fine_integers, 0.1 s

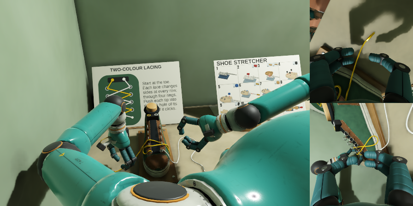R 471 -95 128, 69 52 -50, -42 -28 -86, 13, tips 0 -16 130, 12 14 131, -12 14 131. L 567 100 31, 1 0 -100, 97 25 1, 31, tips 0 25 130, 12 -24 131, -12 -23 130. Base. Camera -125 320 613, 79 -42 -44, -49 -87 -5
47068,-9450,12832,-19025,9922,-5354,1284,0,-1588,12970,1152,1398,13070,-1152,1414,13060,56735,10026,3063,19177,24788,65,3117,0,2479,12961,1151,-2359,13086,-1152,-2338,13029,0,0,0

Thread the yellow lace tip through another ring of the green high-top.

47075,-9445,12819,-19024,9932,-5351,1286,0,-1586,12971,1152,1376,13117,-1152,1418,13053,56811,10269,2964,19223,24753,65,3147,0,2471,12963,1152,-2348,13095,-1152,-2324,13020,-11,27,1
